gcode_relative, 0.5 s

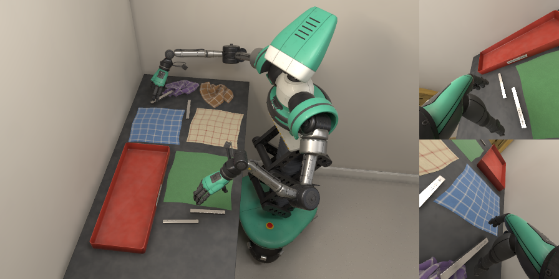R 579 -466 917, 20 -13 -97, 54 84 0, 96, tips 15 -12 123, 23 104 125, 6 105 125, -10 40 66, -21 38 61. L 497 329 1034, 0 0 -100, -100 0 0, 96, tips 15 12 123, 21 -106 124, 4 -106 125, -13 -107 122, -28 -104 102. Base. Camera 707 1112 2229, -17 -65 -74, -97 26 0

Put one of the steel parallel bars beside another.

T1 G91 G1 X-1.2 Y-5.2 Z4.2 A2.1 B0.9 C-16.8 S92.3
T1 M100 (thumb) -0.2 5.0 1.1
T1 M100 (index) -0.1 -3.5 1.2
T1 M100 (middle) 0.0 -3.2 0.1
T1 M100 (little) -0.2 0.3 -1.4
